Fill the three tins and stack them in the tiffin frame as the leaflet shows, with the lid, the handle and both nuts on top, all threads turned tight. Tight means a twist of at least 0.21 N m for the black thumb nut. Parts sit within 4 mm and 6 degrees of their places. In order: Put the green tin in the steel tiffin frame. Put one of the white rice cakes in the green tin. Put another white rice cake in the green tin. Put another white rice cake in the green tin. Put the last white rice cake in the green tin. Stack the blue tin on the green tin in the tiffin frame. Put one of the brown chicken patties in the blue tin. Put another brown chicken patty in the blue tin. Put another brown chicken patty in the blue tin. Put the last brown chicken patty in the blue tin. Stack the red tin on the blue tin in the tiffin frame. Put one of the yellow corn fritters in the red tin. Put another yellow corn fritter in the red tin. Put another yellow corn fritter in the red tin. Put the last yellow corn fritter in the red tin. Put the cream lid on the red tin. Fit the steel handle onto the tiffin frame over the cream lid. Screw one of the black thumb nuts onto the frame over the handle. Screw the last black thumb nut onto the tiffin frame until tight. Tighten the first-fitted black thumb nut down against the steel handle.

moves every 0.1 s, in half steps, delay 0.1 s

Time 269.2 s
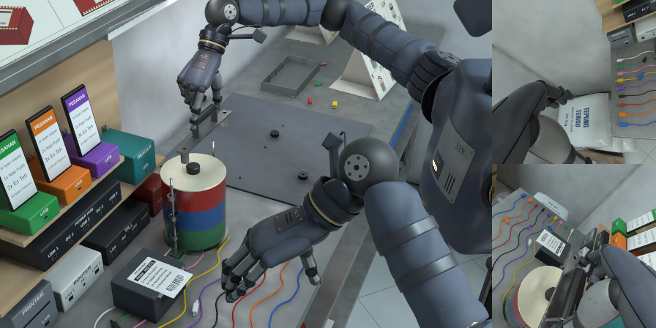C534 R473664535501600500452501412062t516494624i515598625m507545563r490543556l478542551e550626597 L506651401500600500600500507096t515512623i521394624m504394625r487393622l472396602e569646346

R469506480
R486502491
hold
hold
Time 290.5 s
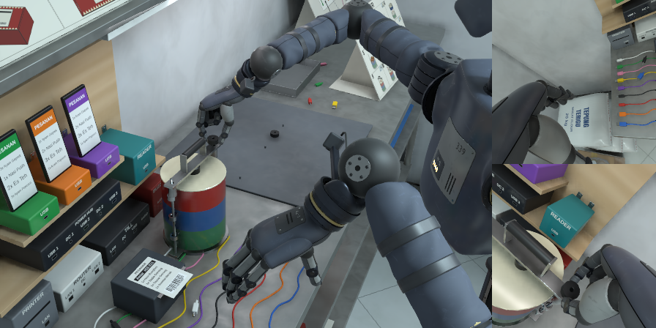C534 R481688553493599487409499542010t515530624i515566625m507545563r490543556l478542551e564634606 L506651400500600500600500507096t515512623i521394624m504394625r487393622l472396602e570645345

R500502503494592489500
R501502501496566490500
R503502503499532493500t501509497i501493498
R503500503501494499500t500501500i500499500
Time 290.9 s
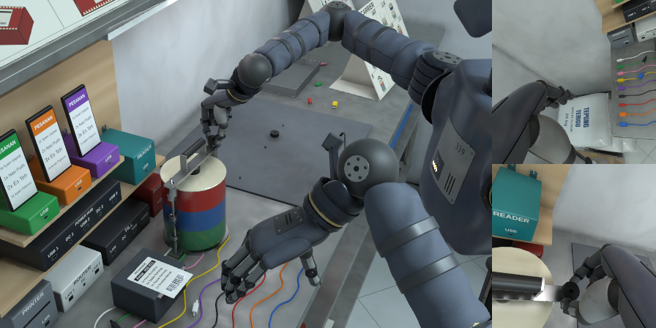C534 R480688553493599488440506580011t515529625i515565625m507545563r490543556l478542551e553633600 L506652400500600500600500507096t515512623i521394624m504394625r487393622l472396602e570645345

R503502503503458503500t500499500i500502500
R503502503503424508500t500499500i500503501
R501500501504402513500t499498499i500504500
R501498501506396514500t499494499i500506500m500499502r500499502l500499501
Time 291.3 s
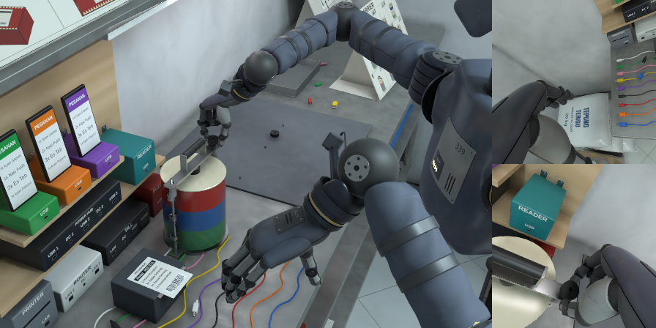C534 R481688553495599488409500542015t516527625i515569625m507545563r490543556l478542551e564636606 L506651401500600500600500507096t515512623i521394624m504394625r487393622l472396602e570645345

R500496500506402514500i500506500m500499506r500498504
R499496499504412513500t500496500i500503500r500497505l501498505
R499498499504422513500i500499500m500500506r500499506l500500504
R497496500504426513500m499500506l500499503
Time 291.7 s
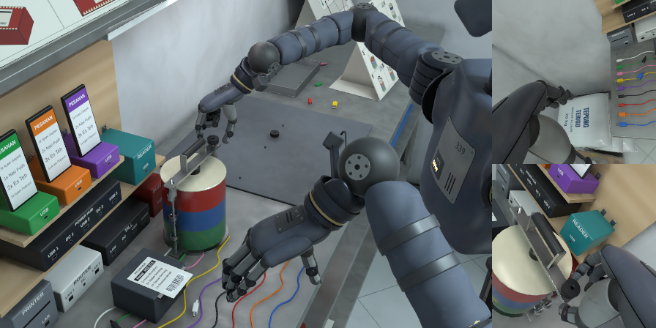C534 R481688553495599489403493478022t515521624i515573625m507544569r490540562l478540555e573638610 L506651401500600500600500507096t515512623i521394624m504394625r487393622l472396602e570645345

R499496501503428511500r500501503l500500502
R499498501504430510500m500500502r500500502
R497498500504430510500t500501500m500500501r500500502l501500502
R497498500504424510500m500500501
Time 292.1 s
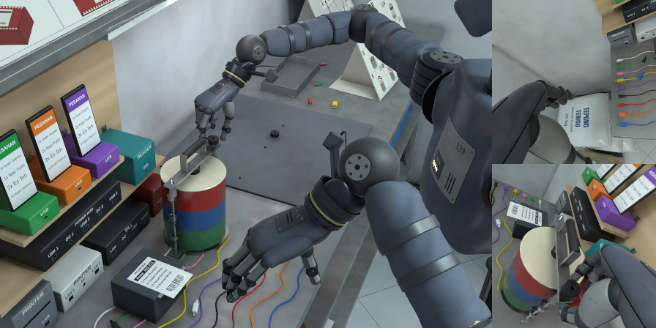C534 R481688553494599489429488431021t515521624i515572625m506543573r490541565l478540558e571638609 L506651401500600500600500507096t515512623i521394624m504394625r487393622l472396602e570645345

R499498499504420510500
R500500497506410511500l500500501
R500500500507400513500t500502500i500499500
R499500499507396513500t500504500i500496500
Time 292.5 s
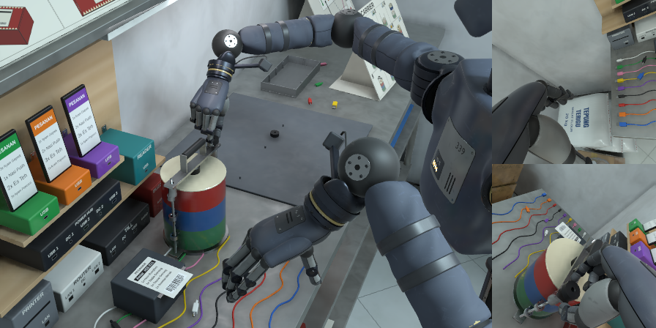C534 R481688553493599489489488401020t515522624i515572625m506543574r490541566l479540559e559641603 L506651401500600500600500507096t515512623i521394624m504394625r487393622l472396602e570645345

R499500499507398513500t500504500
R500500500506418509500t500504500i500496500
R501500499506446506500t500504500i500496500
R501498499503472503500t500504500i500496500
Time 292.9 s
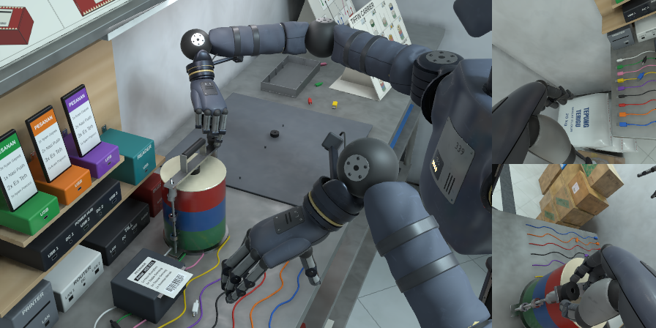C534 R480688553493599488547492412014t515527624i515568625m506543574r490541566l478540559e545642594 L506651400500600500600500507096t515512623i521394624m504394625r487393622l472396602e570645345

R501498501t500499500i500496500
Ri500496500
Rt500505499i500496499
Rt500512497i501491497m500500497r500500498l501500498
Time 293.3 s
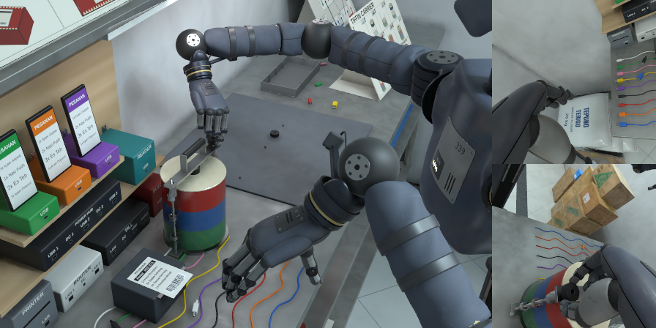C534 R481688553493599488551493414013t515526624i515565626m506543574r490541566l478540559e544642593 L506651400500600500600500507096t515512623i521394624m504394625r487393622l472396602e570645345

R500500500500512500500t501513497i502490497r500500497
R500500503500530497500i502490497m500500497l501500497
R500500503496558493500i501489497m500500497r500500497
R501500501493586490500t501512497i501488497m500500497r500500497l500500498e571496551
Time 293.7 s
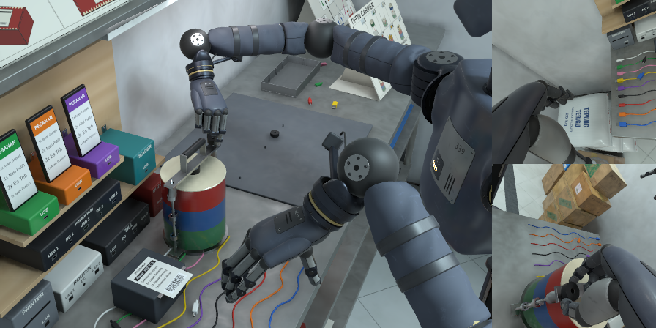C534 R480688553493599489530491405010t515529624i516565625m506544570r490541563l479540556e549642597 L506651400500600500600500507096t515512623i521394624m504394625r487393622l472396602e570645345

R501500501493602487500t502513497i502486496m500500497r500500497l500500498
R500500503493606487500t502515496i502484495m500500497r500500497l500500498
R500500503492598489500t502514496m500500497l500501498
R501500501492590491500i502485495m500500497r500501497l500501498
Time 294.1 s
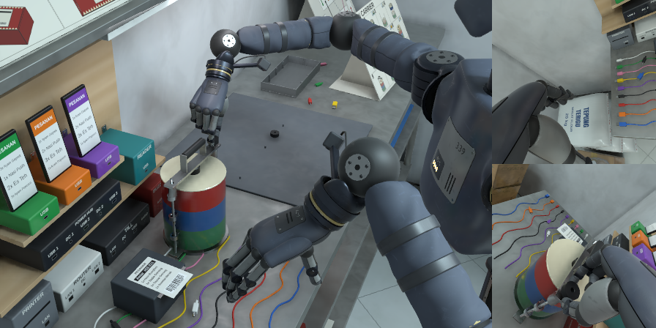C534 R481688553494599489456488411010t515530624i515566625m506544566r490540559l479540553e565641607 L507651400500600500600500507096t515512623i521394624m504394625r487393622l472396602e570645345

R500500503494584491500m500500497l500501498
R500500503494578491500
R500500503494572491500m500501499r499501499l500501499
R501500501494570491500
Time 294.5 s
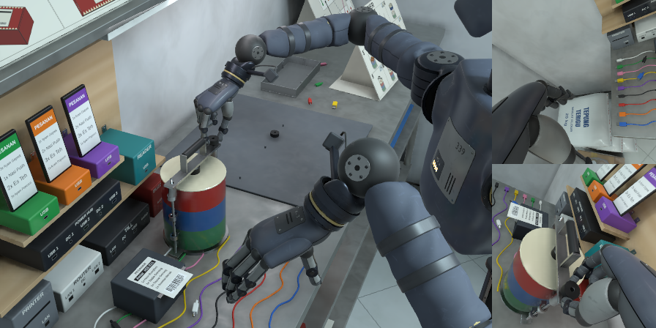C534 R481688553494599488413489451010t515530624i516566625m506544563r490542557l478541551e573640610 L506651400500600500600500507096t515512623i521394624m504394625r487393622l472396602e570645345

R501500501494572491500
R501500501494572491500r500501499e489494497
R500500503494578491500 Le497504503
R500500503496588490500
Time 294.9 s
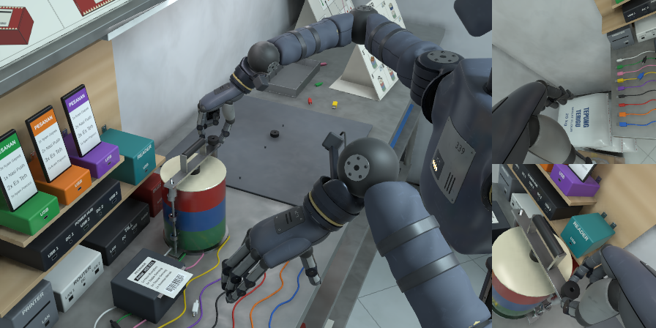C534 R481688553494599487400495505010t516530624i516566625m506545563r490543556l478542551e571639609 L506651400500600500600500507096t515512623i521394624m504394625r487393622l472396602e570646345

R500500503494598489500e436496476
R500500503493604487500
R503500503493594487500
R503500503496568490500e445494467 Le500498500
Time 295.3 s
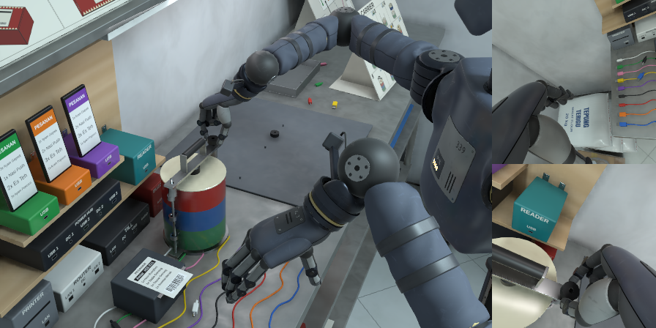C534 R480688553493599487429504570011t516529624i516565625m506545563r490543556l478542551e557638602 L506651400500600500600500507096t515512623i521394624m504394625r487393622l472396602e569646345

R503500503499534493500t501509498i500491498
R503500503501498499500t500502500i500499500
R504500501503462503500t500500499i500502501
R504500501504426507500t500499499i501503500
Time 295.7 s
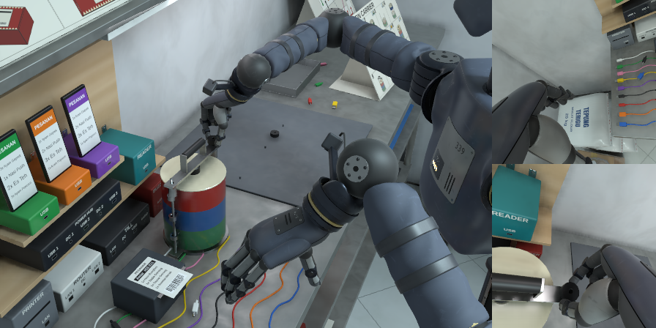C534 R480688553494599488431504572013t516527625i516566625m506545563r490543556l478542551e555638602 L506651400500600500600500507096t515512623i521394624m504394625r487393622l472396602e570646345

R501500501506404511500t499497500i500504500
R501500501506398514500t499497500i500504500
R501498499504400513500
R500498497504410513500
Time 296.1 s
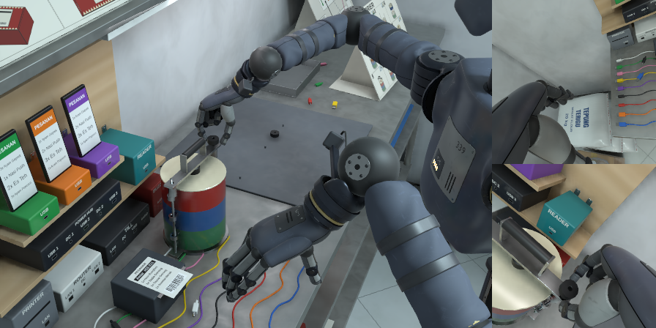C534 R481688553495599488400496508018t516524624i516570625m506545563r490543556l478542551e570639609 L507651401500600500600500507096t515512623i521394624m504394625r487393622l472396602e570646345

R499498499504422513500t500498500m500500501r500500501
R499498501503426511500t500498500m500499505r500498503l500500503
R499498501503428511500i499500500m500500506r500497503
R499498501503430511500m500499505r500498503l500500503
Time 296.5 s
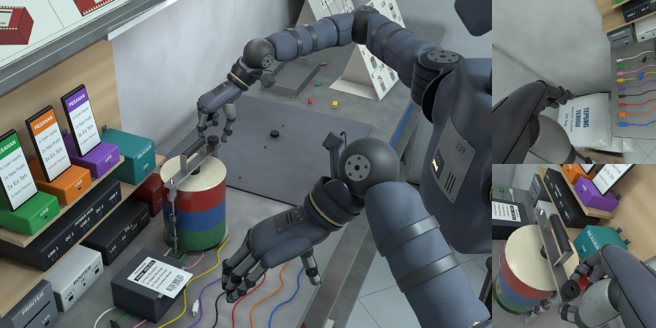C534 R481688553494599489412490453020t515522624i516571625m506544568r490541559l478542553e574639610 L506651401500600500600500507096t515512623i521394624m504394625r487393622l472396602e570646345

R499498501504430510500e477500494
R499498499504424510500m500500503r500500502l501498503
R499498499504420510500i500501500m500500502r500500502l501498503
R499500499506412511500m500500502r500500502
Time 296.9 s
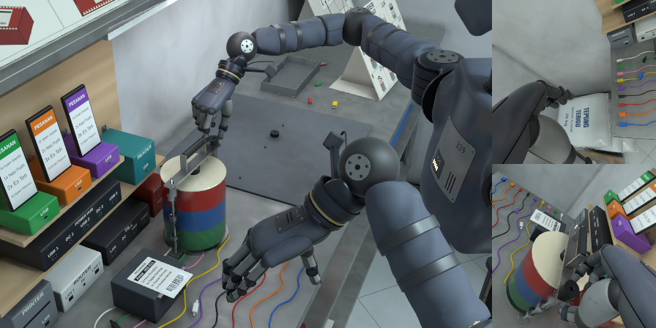C534 R481688553494599488452487413020t515522624i515571625m506543571r490540561l478540557e567640607 L506651401500600500600500507096t515512623i521394624m504394625r487393622l472396602e570646345

R500500500507402513500t500501500i500499500m500500503r500500505l500499503
R501500499507396513500t500504500i500496500
R500502497507396513500
R499500499507416510500t500504500i500496500
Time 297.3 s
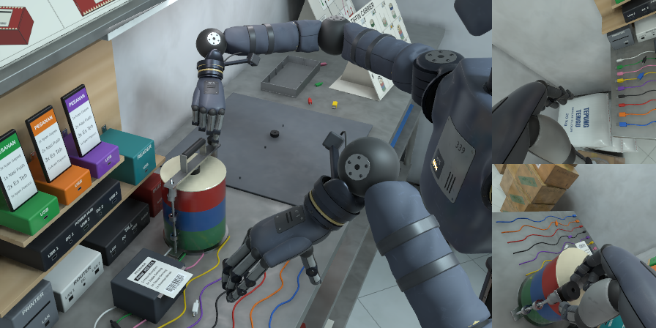C534 R481688553493599487526490404016t516525624i515569625m506543574r490540566l478539560e550643598 L506651401500600500600500507096t515512623i521394624m504394625r487393622l472396602e570646345

R499500499506444506500t500503500i500496500
R500500500504470504500t499503500i499498500
R501500501t500501500i500498500
R501500501501498499500t500507498i501493498m500500498r500501498l501500499
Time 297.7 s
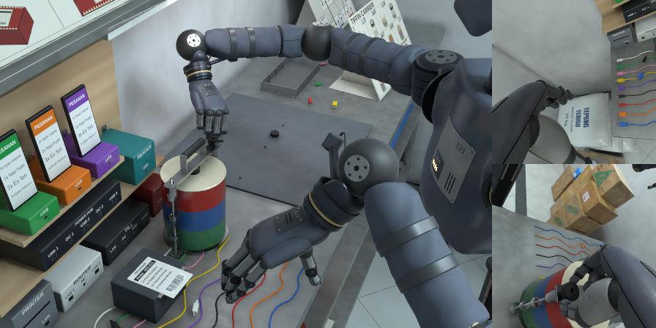C534 R480688553492599488551493414013t515527624i515567626m506543574r490540566l478539560e544643593 L506651400500600500600500507096t515512623i521394624m504394625r487393622l472396602e570646345

Rt501512496i502487496m500500497r500500497l501500497
R500500500t501514496i502485496m500500497r500500497
Rt501514496m500500497r500500497l501500497
R500498500500512500500i502486496m500500497r500500497
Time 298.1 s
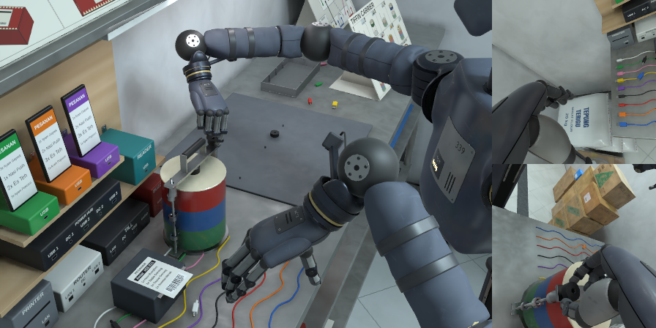C534 R480688553493599488551493414011t515528624i515565625m507543571r490540563l479539557e544643593 L506651400500600500600500507096t515512623i521394624m504394625r487393622l472396602e570646345

R500498500499528499500m500500497r500500497l501501498e518494518
R500500503496554493500m500500497r500500497l500500498
R500500503494584489500
R500500503493602487500m500500497r500501497l500500498
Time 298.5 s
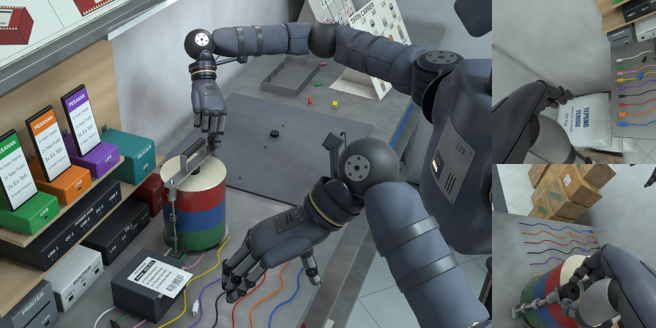C534 R480688553494599489514490401010t515529624i516565625m507544567r490540559l479539554e552643599 L506651400500600500600500507096t515512623i521394624m504394625r487393622l472396602e569646345

R500500503492606489500
R500498503493600490500e580486541
R500498503493590490500t502513497m500501498r500501499l500501499
R500500503494584491500
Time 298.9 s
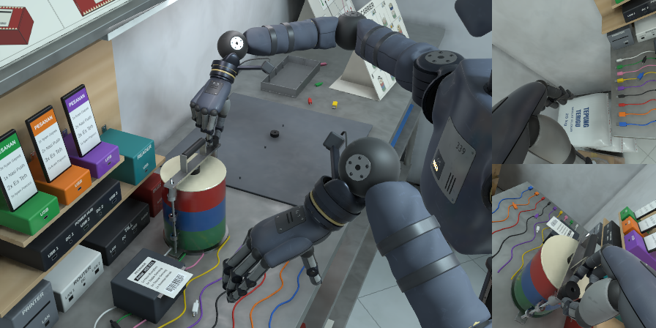C534 R481688553494599489443488419010t515530623i516566625m507544564r490541557l479540552e568641608 L507651400500600500600500507096t515512623i521394624m504394625r487393622l472396602e569646345

R500500503494578491500
R500500503493572493500t501512497m500501499r499501499l500501499
R500500503494570491500
R501500501494570491500
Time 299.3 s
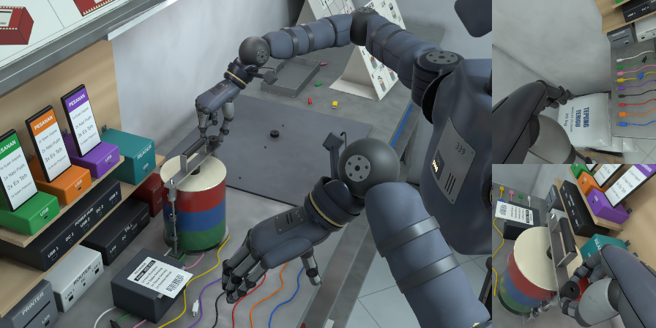C534 R481688553494599488408490462011t516530624i516566625m507545563r490542556l478541551e574640610 L506651400500600500600500507096t515512623i521394624m504394625r487393622l472396602e569646345

R500500503496572493500
R500500503496578490500e476494496
R500500503494588489500
R500500503494598489500
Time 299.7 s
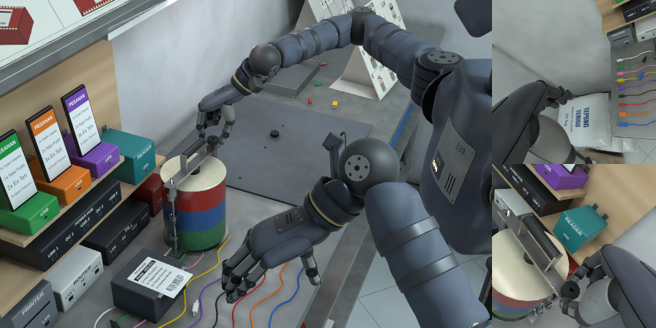C534 R480688553494599488402497520011t517529624i516566625m507545562r490542556l478541551e569639608 L506651400500600500600500507096t515512623i521394624m504394625r487393622l472396602e569646345

R500500503493602487500
R501500501493596487500e424494460 Le499500501
R503500503496572490500t499514496r500501500
R503500503500538494500t500510497i501492498
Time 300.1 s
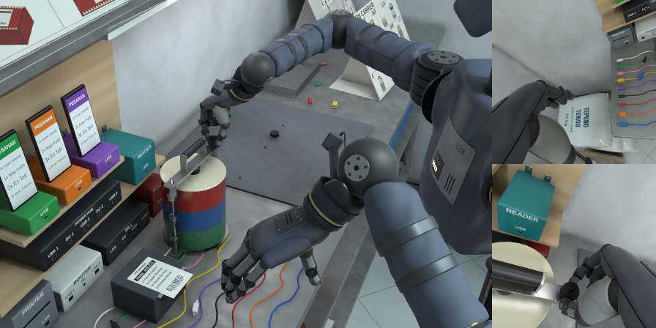C534 R480688553493599487436505577012t517528624i516564625m507545562r490542556l478541551e554639601 L506651400500600500600500507096t515512623i521394624m504394625r487393622l472396602e569646346

R503500503501502499500t500503500i500498500r500500499
R503500503501466501500t501500500i500502500r500499500
R503500503503430508500t500499500i500503500
R503500500506406511500t500497499i500504500
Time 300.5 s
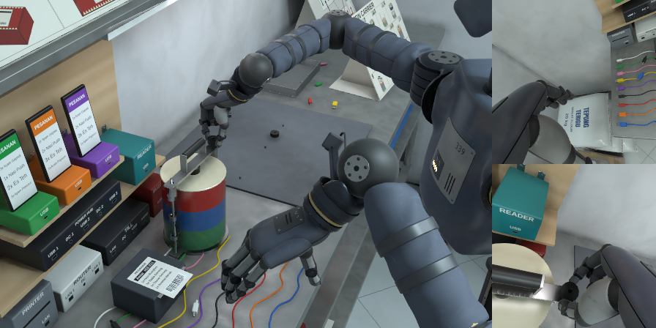C534 R480688553494599488421503562014t517526625i516566625m507545562r490542556l478541551e559639604 L506651400500600500600500507096t515512623i521394624m504394625r487393622l472396602e569646346

R503500500507398513500t499496499i500504500
R500498500506400514500t500497500i500502500
R499498499504410513500
R499498499503420511500t500499500m500500501l500500501
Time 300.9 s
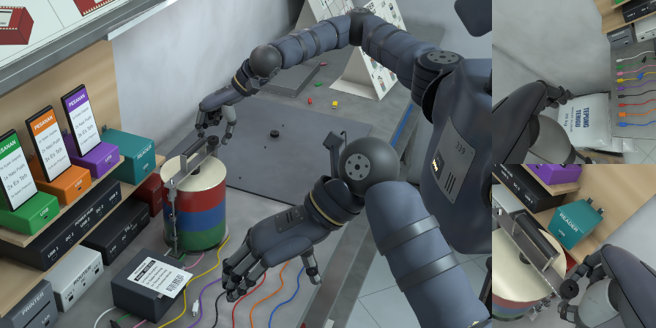C534 R481688553495599489400494495020t517523624i516570625m507545562r490542556l478541551e572640609 L506651401500600500600500507096t515512623i521394624m504394625r487393622l472396602e569646345

R500498500503424511500t499499500i500501500m500499505r500499504l501498503
R499498501503426511500m500499506l501498505
R499498501503428511500m500499505
R497496500504426510500m500499503r500500502l500500502e477500494
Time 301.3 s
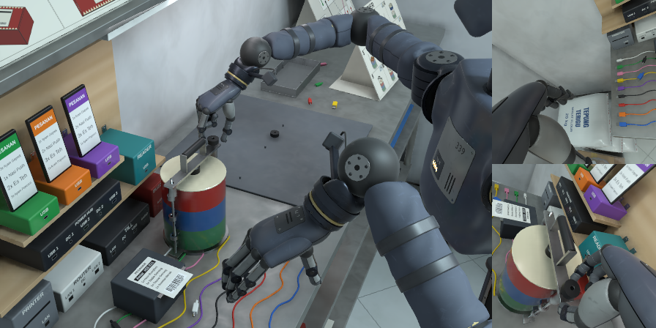C534 R481688553494599488419488443021t516522624i516571625m507544568r490541560l479539555e573640610 L506651401500600500600500507096t515512623i521394624m504394625r487393622l472396602e569646345

R499498499506422511500t499500500i499501500m500499503r500500502l500500502
R499498499506418511500m500500504r500500502
R500502500506410511500r500500502l500500502
R499500499506400511500t499502500i500499500m500500503r500500504l501500503
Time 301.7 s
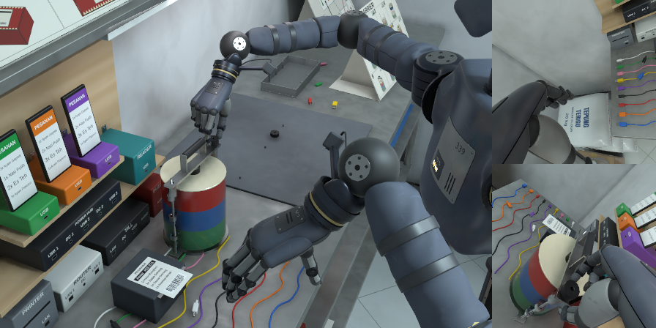C534 R480688553493599489469487406021t515522624i515572625m507543573r490541563l478539557e563642606 L506651401500600500600500507096t515512623i521394624m504394625r487393622l472396602e569646345

R500500497507396513500t499505500i500497500
R500500497507396513500t500505500
R501500499507418510500t500505500i500497500
R500500500506446506500t500504500i500497500
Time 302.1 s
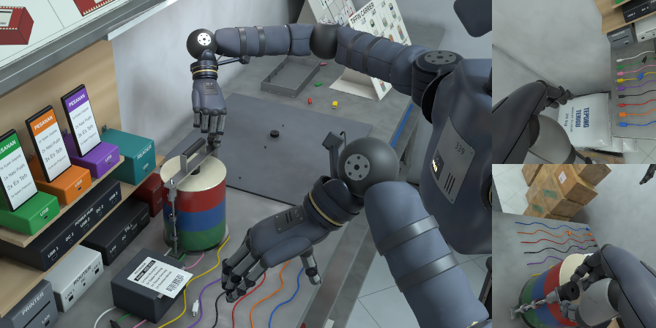C534 R480688553493599487540491409014t515527624i515569625m507543574r490541566l479539560e547644595 L506651400500600500600500507096t515512623i521394624m504394625r487393622l472396602e569646346

R500498500503472503500t500499500i500497500
Ri500496500
R500500500
R500500500503500500500t500505499
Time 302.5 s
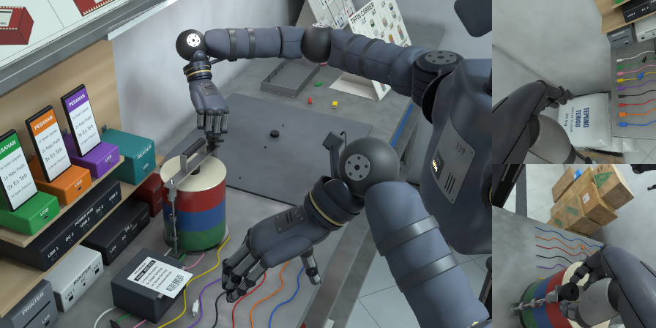C534 R480688553493599487551493414014t515526624i515567625m507543574r490541566l479539560e544644593 L506651401500600500600500507096t515512623i521394624m504394625r487393622l472396602e569646346

Rt500510498i501493498m500500497r500500498l500500498
Rt500508498i501494498r500500497l500500497
R501500501499512499500t500508498m500500497r500500497
R501500501499530496500i501494499m500500497r500500497l501500497
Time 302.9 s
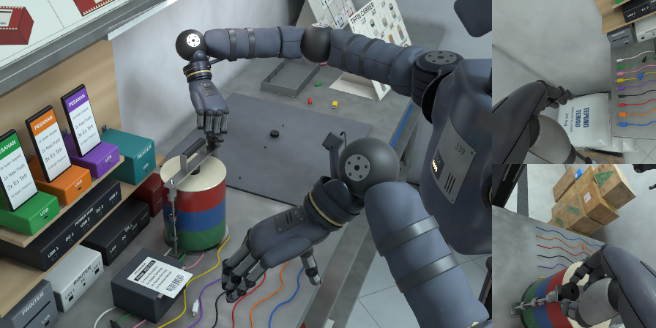C534 R480688553493599488548493413012t515528624i515566625m507543571r490541563l479539557e544644593 L506651401500600500600500507096t515512623i521394624m504394625r487393622l472396602e569646346

R501500501496558493500t501508499i501493499m500500497r500500497e544498535
R501500501494586491500m500500497r500500497l501501498
R501502501494602489500t502509498i501491497m500500497r500500497l500500498
R500502503493604487500t502510498i501488497m500500497l500500498
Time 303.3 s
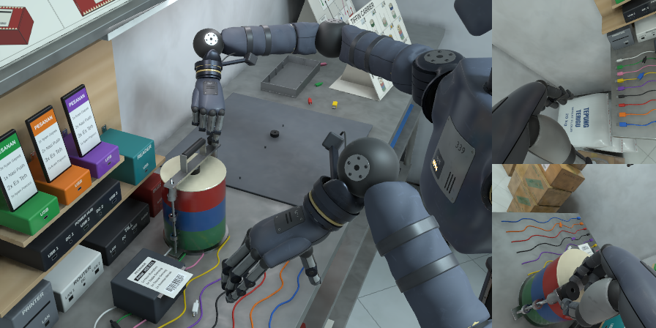C534 R481688553493599489492489401011t515529624i516567625m507543567r490540560l479540554e558644603 L506651401500600500600500507096t515512623i521394624m504394625r487393622l472396602e570646345

R500500503492598489500t502511497i501487496m500500497r500501497l500500498
R500500503493590490500t502512497i502485496l500501498
R500502503492584491500t501513496i502483495m500501498
R500500503493578493500r499501499l500501499
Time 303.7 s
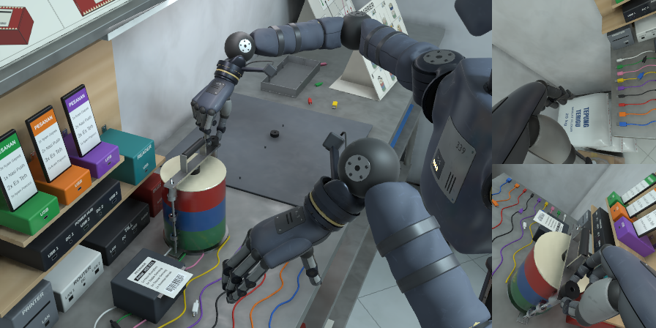C534 R481688553494599488430488430010t516530624i516567625m507544564r490541557l479540552e571642609 L506651400500600500600500507096t515512623i521394624m504394625r487393622l472396602e570646345

R501500501494574491500l500501499
R501502501496572490500i502485496m500501499r500501499
R500502503496574490500e499492501
R500500503494576491500i503484495r500501499
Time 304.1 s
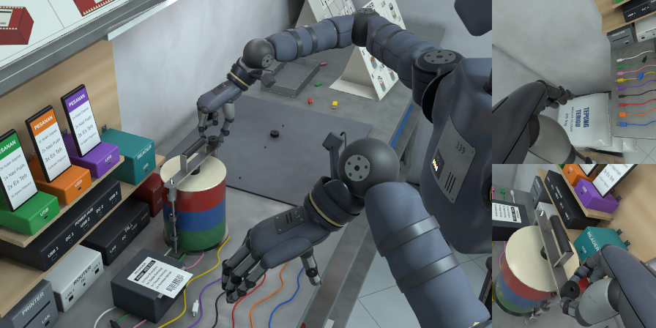C534 R481688553494599488403492478011t516530624i515567625m507545563r490542556l478541551e574640610 L506651400500600500600500507096t515512623i521394624m504394625r487393622l472396602e570646345

R500500503496582490500
R500502503494592489500
R500502503493600487500i501485496e432500472
R500500503493604487500
